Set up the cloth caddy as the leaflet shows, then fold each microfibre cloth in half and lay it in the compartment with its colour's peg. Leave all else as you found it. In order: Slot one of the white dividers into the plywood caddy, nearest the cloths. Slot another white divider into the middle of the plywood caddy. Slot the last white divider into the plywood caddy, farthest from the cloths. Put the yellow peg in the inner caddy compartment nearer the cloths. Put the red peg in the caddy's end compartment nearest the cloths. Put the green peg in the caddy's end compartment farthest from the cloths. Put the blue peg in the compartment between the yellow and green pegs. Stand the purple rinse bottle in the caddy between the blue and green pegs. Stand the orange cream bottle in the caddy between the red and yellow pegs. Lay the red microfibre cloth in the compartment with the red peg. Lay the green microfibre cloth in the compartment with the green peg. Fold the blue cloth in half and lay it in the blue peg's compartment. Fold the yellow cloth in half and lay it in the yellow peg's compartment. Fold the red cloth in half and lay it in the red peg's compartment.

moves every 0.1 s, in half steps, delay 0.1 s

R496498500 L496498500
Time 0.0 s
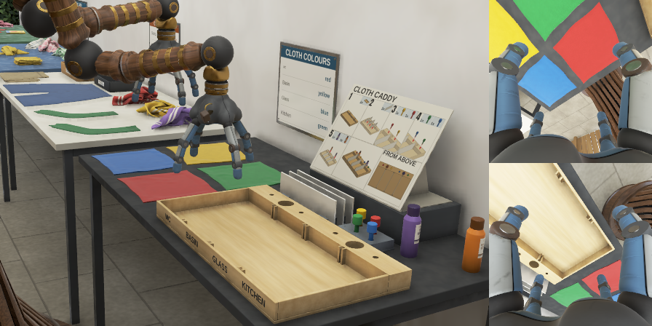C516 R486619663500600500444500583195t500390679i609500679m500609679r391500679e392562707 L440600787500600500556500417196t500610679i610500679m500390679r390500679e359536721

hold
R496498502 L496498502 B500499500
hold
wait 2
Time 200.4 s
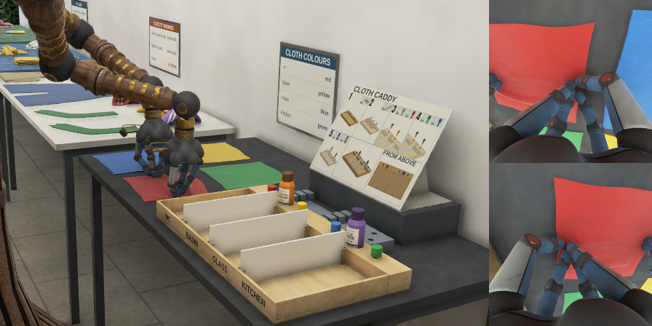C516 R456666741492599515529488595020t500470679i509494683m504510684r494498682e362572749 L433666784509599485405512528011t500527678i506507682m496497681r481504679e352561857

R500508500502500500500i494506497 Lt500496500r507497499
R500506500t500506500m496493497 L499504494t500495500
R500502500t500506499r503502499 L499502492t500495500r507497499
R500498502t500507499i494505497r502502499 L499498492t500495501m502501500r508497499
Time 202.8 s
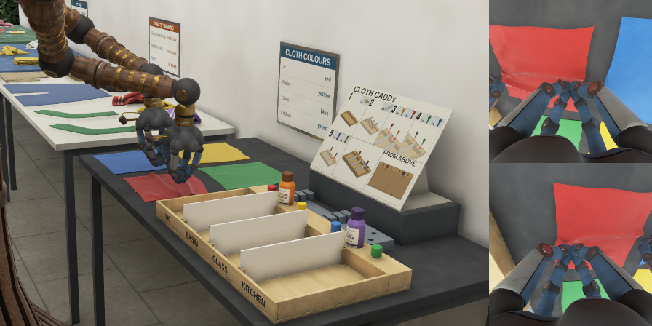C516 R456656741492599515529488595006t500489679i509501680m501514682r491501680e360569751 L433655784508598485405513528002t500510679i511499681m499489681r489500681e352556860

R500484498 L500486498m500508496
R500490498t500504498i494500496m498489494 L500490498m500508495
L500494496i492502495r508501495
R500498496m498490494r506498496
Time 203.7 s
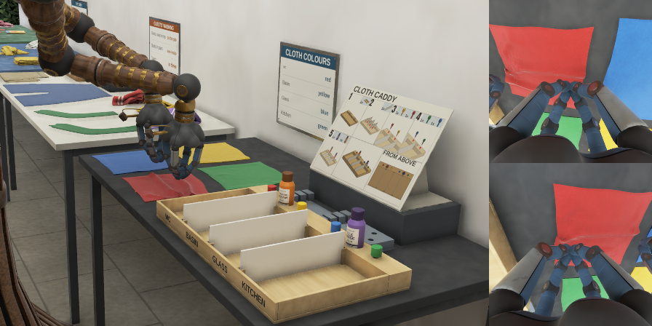C516 R456653741492598515529488595006t500488679i509501680m500514682r491501680e360568751 L433653784508598485405513528002t500510679i511499680m499489680r488500681e352555860

R499496494500502500500t500478500i527500500m498525500r474498500 L496496500502510500500t500524500i527501501m500475499r473501501
R501496492498502498500t500476501i526500499m499530501r474499499 L496494502502518500500t500532502i528501499m500470501r472500499
R503494492498502498500t500480500i525500500m500524500r475500500 L496494504502526498500t500522500i525500500m500475500r476500500e515472509
R503492490498504498500 L495492507504532498500t500510499i512500499m500487500r488500499
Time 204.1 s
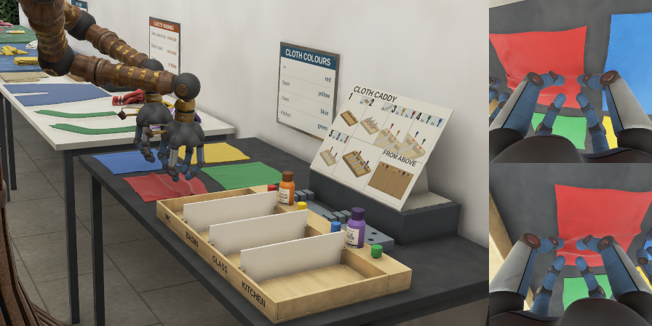C516 R456652741493599515530488595042t500469679i527500679m498530681r473499679e360568751 L432652784507599485408512536041t500531680i530500680m499471679r470501680e353553861

R505492489498504498500m501503499r492501501e507492505 L495490507504534500500
R505492487496504498500t500499500i502500500m501500499r498501500 L495490507504534500500i501500500m500499500r499499500
R503492488496504500500r500501500 L495492507504534500500t500499500
R503492488498504500500t500501500 L493492507504536500500i499500500
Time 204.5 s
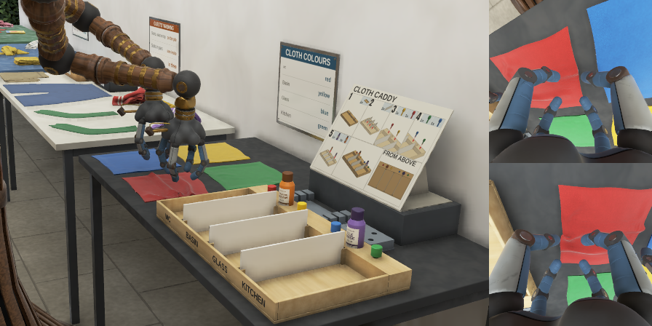C516 R457651738494599512533491594063t500459679i541500679m499541679r459499679e360567752 L431650787504599486422512562063t500541679i541500679m499459679r458500679e356546863

R505492487498504498500 L493492507504536498500m501501500r501500499
R505492487496504498500 L494490505504534498500
R503492488496504498500t500501500i499500500m501499500r501500500 L495490507504534500500t500499500r501500500
R503492488498504498500 L495492507504534500500m500501500r501500500
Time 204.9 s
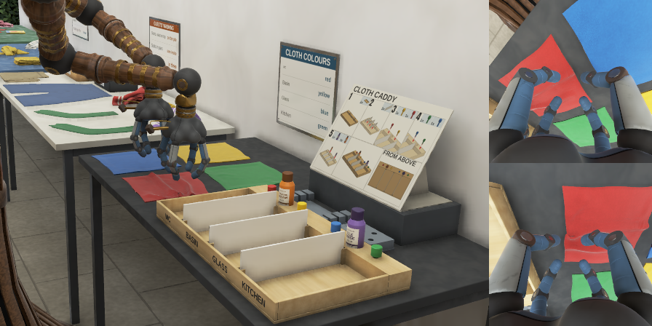C516 R458649736495599510536493593062t500459679i541500679m499541679r459500679e361567752 L430649789502599488442511581062t500540679i540500679m500459679r460500679e359540864

R503492488498504498500 L492492505504534500500e518470502
R505492487496504498500 L493490507504534500500e518468502
R505492489496504498500 L495490507504534498500e514472501
R503492488498504498500 L494492505504534498500
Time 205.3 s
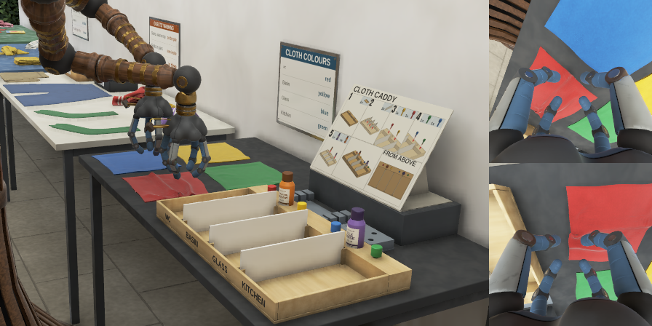C516 R459647734497600507539494592060t500460679i540500679m500540679r460500679e361567752 L428647791500600491466509594060t500540679i540500679m500460679r460500679e363533865

R503492488498504498500 L492492505504534500500
R503492488498504498500 L493492507504534500500
R505492487496504500500 L493492507504534498500
R505492489496504500500 L495490507504534498500
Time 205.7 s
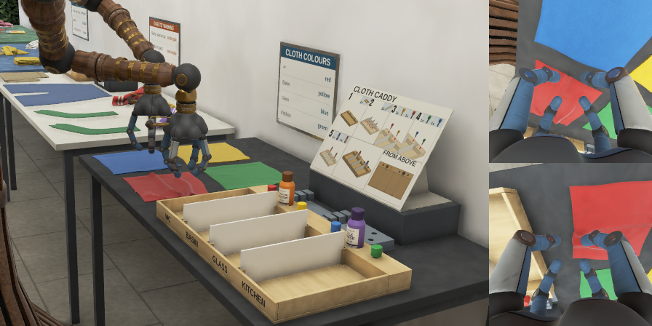C516 R460646732498600506541495591060t500460679i540500679m500540679r460500679e361567752 L427646793499600493489507599060t500540679i540500679m500460679r460500679e365527865

R503492490498504498500 L495490507504534500500
R503492488498504498500 L493492507504534500500e518470496
R503492488498504498500 L492492505504534500500
R505492487496504498500 L492490505504534500500
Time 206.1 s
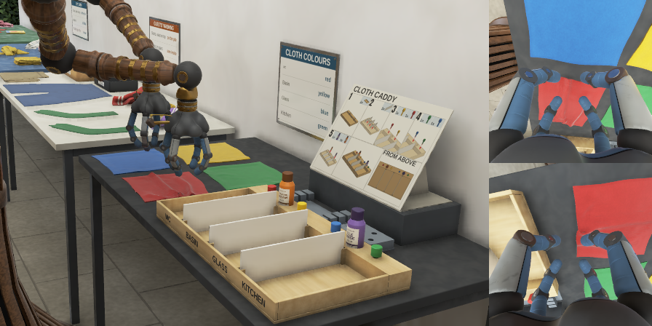C516 R461644730499600503544498590060t500460679i540500679m500540679r460500679e361567753 L425644795499600497519504598060t500540679i540500679m500460679r460500679e368521865

R503492488496504498500 L495492507504532498500
R503494490 L495494507504530498500
R501494492498502498500 L494494503504524500500
R501496492 L496494500502514500500
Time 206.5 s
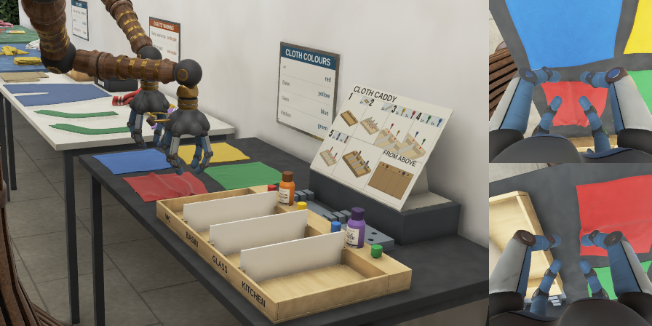C516 R462643728500600501546499589060t500460679i540500679m500540679r460500679e362567753 L424643797500600500543500590060t500540679i540500679m500460679r460500679e369516865

R501498494500502500500 L498496498500508500500
hold
hold
Rr499500500
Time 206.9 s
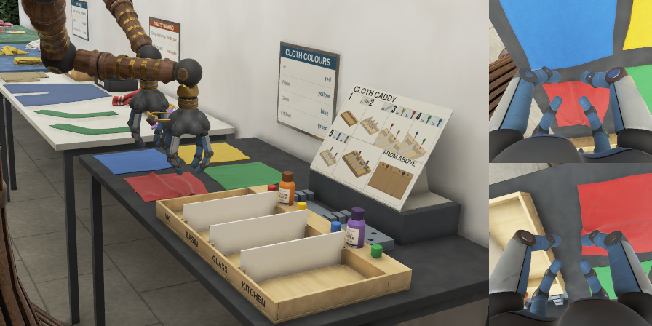C516 R463642727500600500547500588060t500460679i540500679m500540679r460500679e362567753 L424642797500600500548500588060t500540679i540500679m500460679r460500679e370515865

Rt500492503i513500504m500508503r487500504
Rt500470507i541500507m500530506r459500507
Rt500451505i575500497m500553504r426500498
Rt500443498i583500482m500560498r417500482
Rt500458494i559499480m500544494r441500480
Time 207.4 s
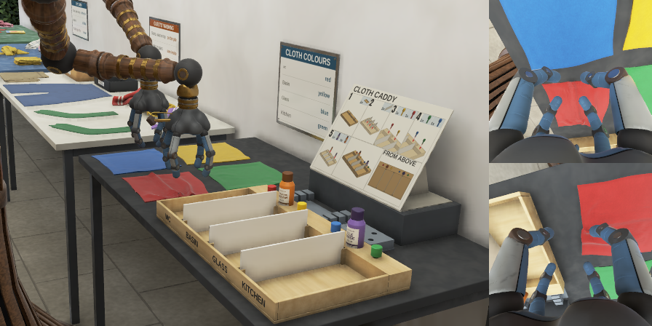C516 R463642727500600500547500588113t500433685i576501686m500565685r424500686e362567753 L424642797500600500547500588060t500540679i540500679m500460679r460500679e370515865

Rr469500484
Rt500491497i516500489m500509497r484500489
Ri513500490r488500491
Rr490500492
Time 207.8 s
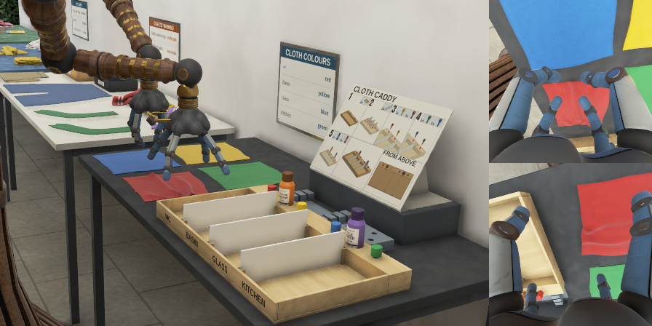C516 R463642727500600500547500588195t500392680i635500666m500608679r364500665e362567753 L424642797500600500547500588060t500540679i540500679m500460679r460500679e370515865

Lt500502501i501500501m500499501r498500501
Lt500514505i517500504m500486504r483500504
Ri501500499 Lt500535507i547500505m500463506r453500505
Lt500558502i578500494m500444502r422500494
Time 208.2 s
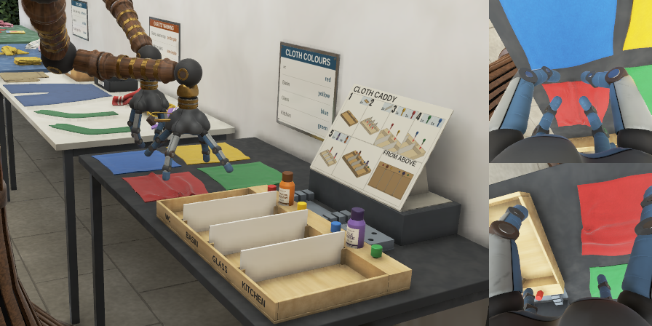C516 R463642727500600500547500588195t500390679i645500658m500610679r355500658e362567753 L424642797500600500547500588062t500541679i541500680m500459680r459500679e370515865

Lt500554496i587499476m500443496r412500476
hold
Lt500518495
Li513500490r488500490
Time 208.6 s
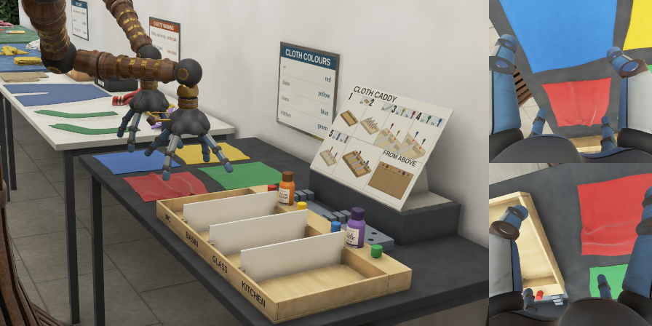C516 R463642727500600500547500588195t500390679i646500657m500610679r355500658e362567753 L424642797500600500547500588188t500604681i633500667m500396681r366500667e370515865

Lt500504499
hold
Rt500506500m500494500 Lt500487500m500505500
R498500498t500512500m500489500 Lt500486500m500511499
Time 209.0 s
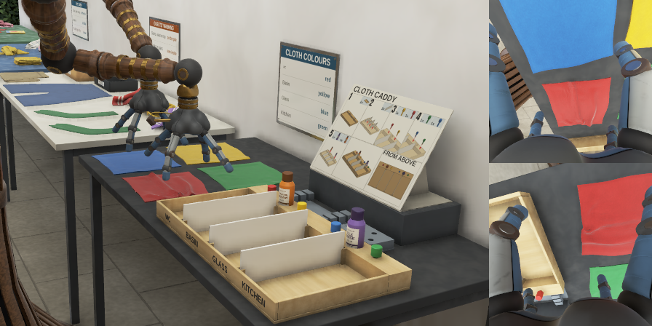C516 R463642727500600500547500588195t500390679i646500657m500610679r355500658e362567753 L424642797500600500547500588196t500612679i645500658m500391679r355500658e370515865

Rt500512500m500489500 L500500498502504500500t500488500
R498500500t500510500m500490499 L500500496502506500500t500492499m500510499
R498502500t500506500m500490499 L502500496500508500500m500511500
R498502500500502500500t500505500m500489500 L502502496500508500500t500495500m500513500
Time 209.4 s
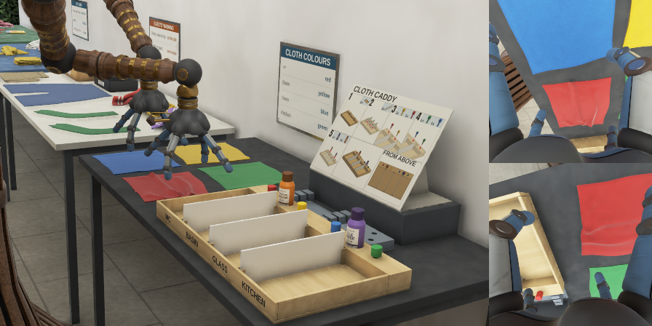C516 R462643727500600500547500588177t500402679i646500657m500599679r355500658e362567753 L424643797500600500549500587177t500598679i646500658m500402679r354500657e370515864

R498502500t500505500m500488500 L500502496500508500500t500495500m500513500
R496502500t500506500m500488500 L500502496500510500500t500493500m500512500
R496502500t500507500m500488500 L500502496500510500500t500492500m500512500
R498502500500502500500t500508500m500488500 L500502496500508500500t500492500m500512500
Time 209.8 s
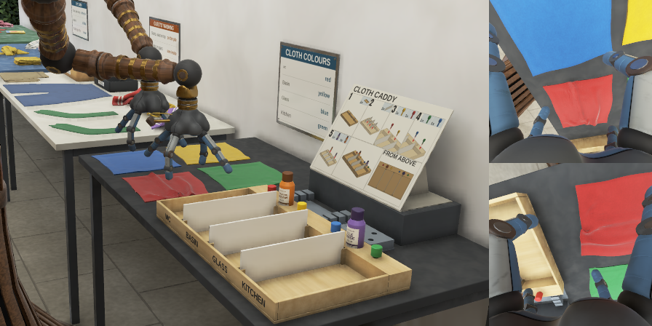C516 R462643728500600500548500588154t500410679i646500657m500584679r355500658e361566753 L425643797500600500556500583152t500589679i646500658m500417679r354500657e371514864

R498504500t500508500m500488500 L502502496500508500500t500492500m500512500
Rt500508500m500488500 L502502496500510500500t500492500m500512500
R496502500t500508500m500488500 L502502496500510500500t500492500m500512500
R496502500t500508500m500488500 L502502496500508500500t500492500m500512500e510496495
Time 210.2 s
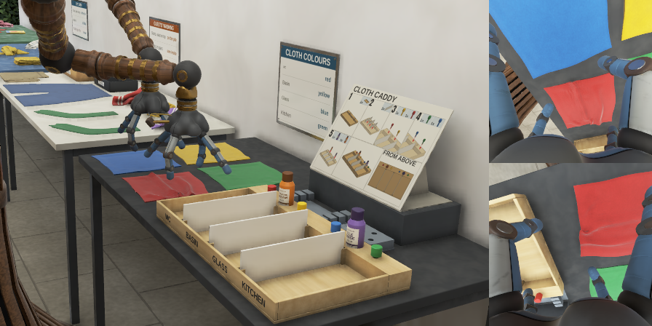C516 R462644729500600500549500587130t500420679i646500657m500570679r355500658e361566753 L425644797500600500561500579129t500579679i646500658m500431679r354500657e373514863

R496502500500502500500t500508500m500488500 L500500496502508500500t500492500m500512500
R498502500t500509500m500488500 L500500496502508498500t500489500m500512500
R498502500t500511500m500488500 L502502496500510500500t500488500m500512500
R496502500t500512500m500488500e502494504 L502502496500510500500t500488500m500512500
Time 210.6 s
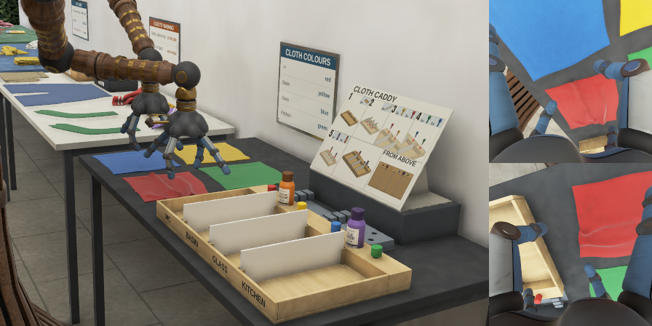C516 R461645729500600500550500587107t500430679i646500657m500556679r355500658e360566752 L425645796500600501566499575104t500569679i646500658m500445679r354500657e374513863

R496504500502502500500t500512500m500488500 L502502496500508500500t500488500m500512500
R498502500t500512500m500494500 L500502496500508500500t500488500m500505500
R498502500t500513500m500495500 L500502496500510500500t500488500m500505500
R496502502t500513500m500496500 L500502496500510500500t500488500m500503500
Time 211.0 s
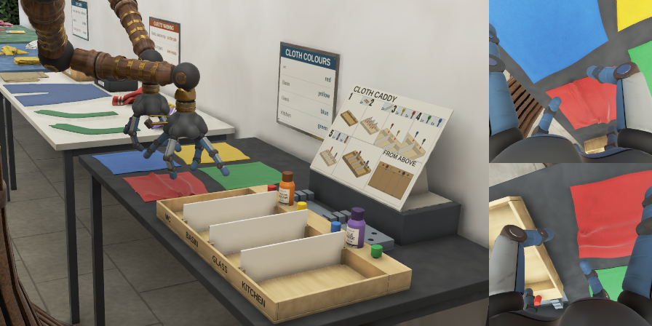C516 R461646730500600500551500586082t500443679i646500657m500544679r355500658e360565753 L426645796500600500571500570079t500556679i646500658m500457679r354500657e375513862

R496502500500502500500t500513500 L502502496500508500500t500495500m500501500
R496502500t500505498i499500501m500491497r501500501 L501502494500508500500t500495498i498500502m500511497r501500502
R498502500t500502500i501500500m500499500r499500500 L499502494500510500500t500498500i501500500m500501500r499500500
R498502500t500502500 L500502496500510500500t500497500m500504499r500500501
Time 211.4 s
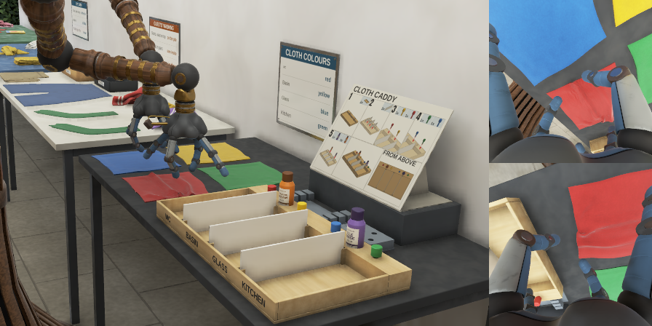C516 R460646731500600500551500586061t500459679i646500657m500539679r355500658e359565753 L426646796500600500576500565064t500544679i646500658m500460679r354500657e376513861

R496502500500502500500 L502500496502508500500t500489497i496500503m500512495r505500504
R496502500i499500501 L502500496502508500500t500498501i499500500m500497501r501500500
R496502500 L502502496500510500500t500496499i500500499m500504499r501500501
R498504500 L500502496500510500500t500503502i503500497m500491503r497500497
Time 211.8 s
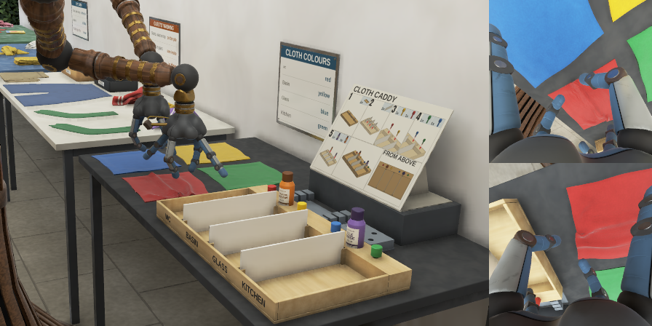C516 R460647731500600500552500585058t500461679i646500658m500538679r355500658e358565753 L426647795500600501581500559045t500535677i640500662m500470675r357500660e378513860

R498504500 L500502496500508500500t500502501i503500498
R498502498500502500500 L502502496500508500500r499500499
R496502500 L502502496500508500500i505500496m500497501
L500502496500508500500i505500495
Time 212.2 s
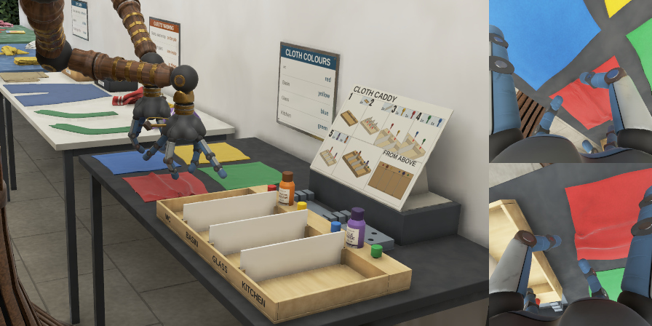C516 R459648732500600500553500585058t500461679i646500658m500538679r355500659e358565753 L427648795500600500585500553056t500538679i641500662m500463678r355500658e379513860

R498500500 L500500496500506498500
L500500498500504498500i503500497
Li503500497
L500498498i503500497
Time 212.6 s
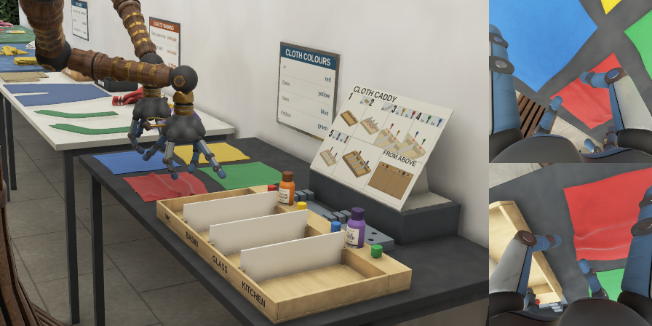C516 R459648733500600500553500585058t500461679i646500658m500538679r355500659e357565753 L427648795500600500587500549058t500539679i642500661m500462679r354500657e379513860

Li503500497
Li503500497
Li503500497
R498502498 L500500496
R496504500 L501502494i503500497
R494506505 L503506488i506500494
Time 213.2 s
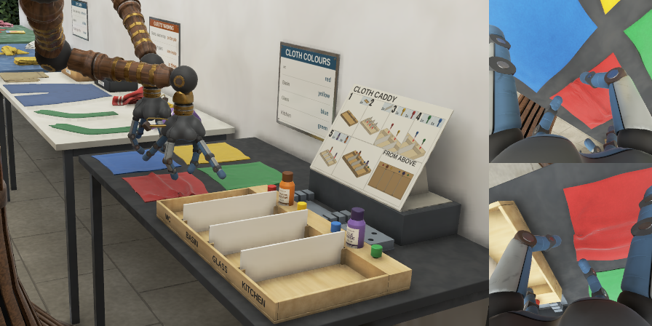C516 R459649733500600500553500585058t500461679i646500658m500538679r355500659e357565753 L427649794500600500588500548058t500539679i639500663m500462679r354500657e379513860

R493508511 L506508483
R489512515 L510512479e523514484
R488516519 L512514477
R486518519500502500500 L512516475
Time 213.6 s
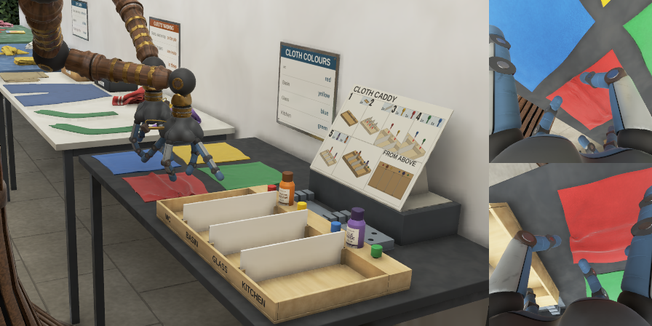C516 R457651736500600500553500585058t500461679i646500658m500538679r355500659e356565752 L429651791500600500588500548058t500539679i640500663m500462679r354500657e382515858

R486518519 L512516475
R488518517 L510518475
R489522515 L508522479500500502500
R493526511e500502498 L507526485
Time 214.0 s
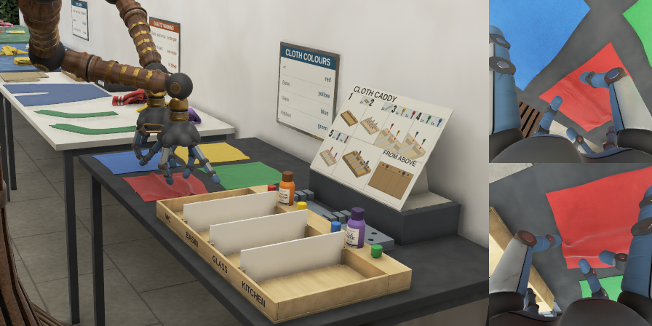C516 R455655740500600500554500584058t500461679i646500658m500538679r355500659e353565752 L431655787500600500588500548058t500539679i640500663m500462679r354500657e386520854

R496528504e504504498 L503528488
R498528500e506510495 L501528494
R498526498e506512495 L498526496e492532499
R498518498 L498518498e484536504
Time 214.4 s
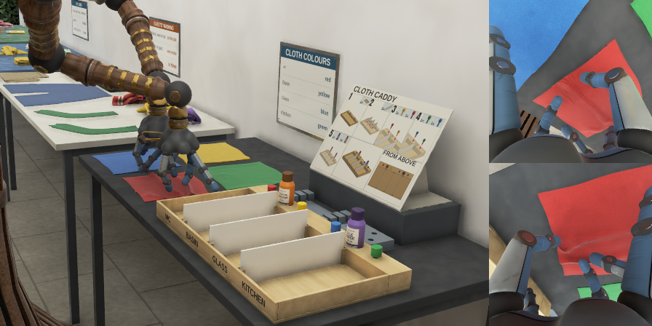C516 R454662742500600500554500584058t500461679i646500658m500538679r355500659e353566751 L432662784499600500588501548058t500539679i640500663m500462679r354500657e389525851

R498510498 L500510500e482530506
R500506498 L500506498e488522503
Le494512501
hold
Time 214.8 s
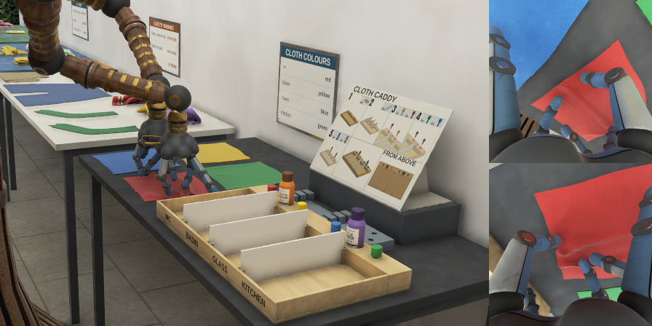C516 R454665742500600500554500584058t500461679i646500658m500538679r355500659e353568750 L432665785499600500588501548058t500539679i640500663m500462679r354500657e386531852

hold
hold
hold
R498502496 L498500498
R498504496 L498504498502500498500
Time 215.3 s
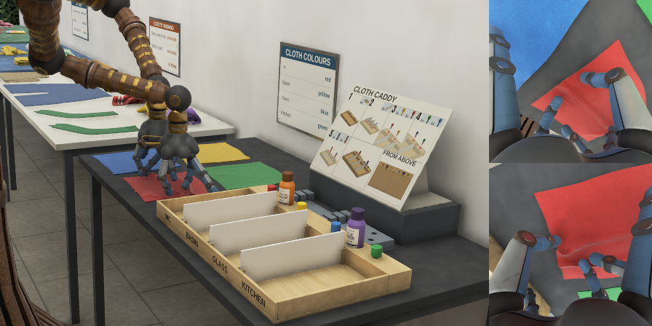C516 R454665742500600500554500584058t500461679i646500658m500538679r355500659e353567750 L432665785499600500588501548058t500539679i640500663m500462679r354500657e385532852

R500504498 L500504498
R500504498 L500502498
R500504498 L500504498
R498504498 L500504496
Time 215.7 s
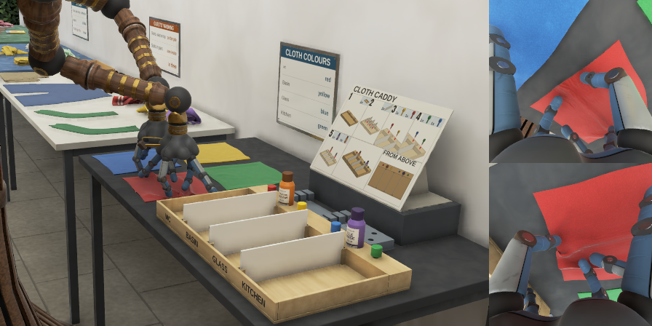C516 R454666742500600500554500584058t500461679i646500658m500538679r355500659e353568749 L433666785500600501588499548058t500539679i640500663m500462679r354500657e385532852

R498504498500498498500 L500504496
hold
L498500498
hold
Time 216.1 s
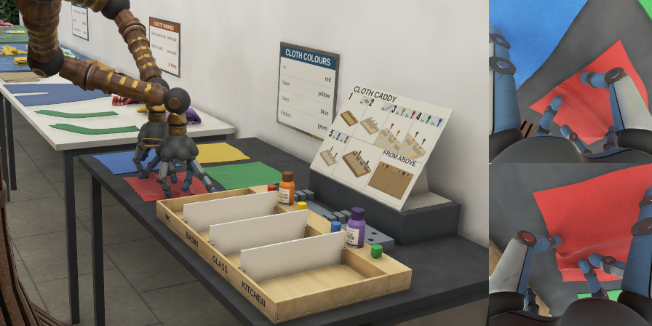C516 R453667742501600500553500585058t500461679i646500658m500539679r355500659e353569749 L433667785500600501588499548058t500539679i640500663m500461679r354500657e385533852

L498500498500502500500
hold
L500500498500500500500
R500502496
L500502498
R498504496
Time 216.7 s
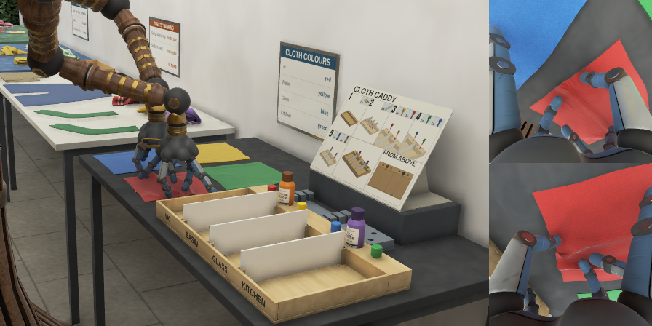C516 R454667742501600500553500585058t500461679i646500658m500538679r355500659e353569749 L433667785501600501588499548058t500539679i640500663m500461679r354500657e385533852

hold
L498504498
R500504498
R500506498
hold
